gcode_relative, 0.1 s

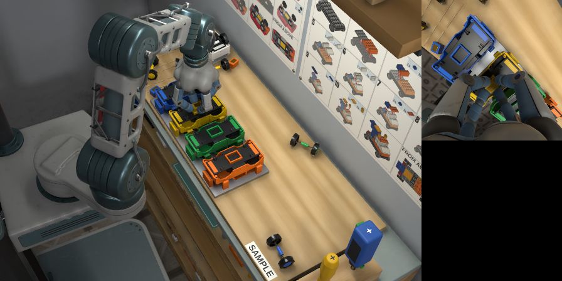R 422 76 104, 2 4 -100, 8 -100 -4, 16, tips 0 -17 158, 22 0 158, 0 18 157, -21 0 158. Base. Camera 51 -813 1135, 26 57 -78, 91 -42 0

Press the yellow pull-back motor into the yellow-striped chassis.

G91 G1 X1.3 Y-1.9 Z5.5 A0.0 B0.0 C0.5 S17.2
M100 (thumb) 0.0 3.3 -0.5
M100 (index) -3.2 0.0 -0.7
M100 (middle) 0.0 -2.3 -0.7
M100 (ring) 2.2 0.0 -0.7
